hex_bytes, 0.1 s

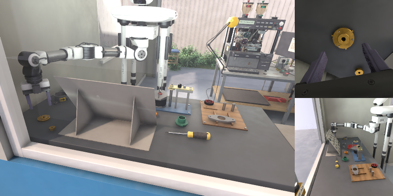R -506 432 788, 1 100 0, 84 -1 54, 70. Base. Camera 517, 2 43 90, 100 -4 0

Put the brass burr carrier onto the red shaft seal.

8037FD88A8008008005DB800800800
